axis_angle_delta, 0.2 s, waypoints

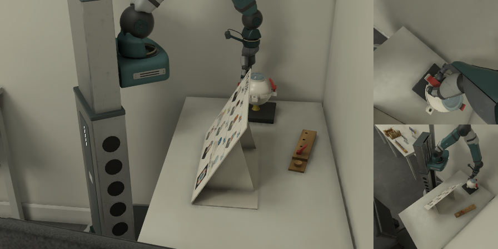R 455 -47 141, -36 -48 -80, 48 64 -60, 0, tips 24 43 123, 23 71 99, 5 40 64. Base. Camera -426 -1558 887, 34 81 -47, 92 -40 -2

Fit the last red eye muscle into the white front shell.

gripper: 0.2; thumb: 0.0 -0.4 0.1; index: 0.0 0.1 0.0; middle: 0.0 0.0 0.0
base: 0.0 0.0 0.0
